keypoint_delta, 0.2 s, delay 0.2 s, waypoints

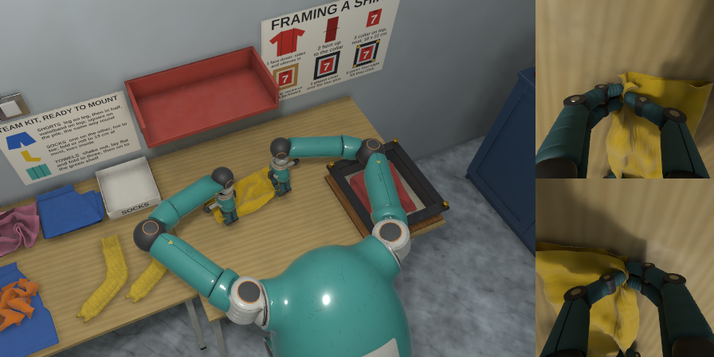R 54 1477 1026, -1 100 -1, 60 0 -80, 0, tips 0 -7 141, 12 10 144, -12 10 144. L -131 1477 902, 0 100 -1, -57 1 82, 0, tips 0 8 141, 12 -10 144, -12 -10 143. Base. Camera 1491, 1 81 59, 100 -1 0

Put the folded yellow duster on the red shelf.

R498504503500500502500500502t500513494i500487495m500487495 L498503503499500500499500500t500486493i500513495m500512496 B500500500
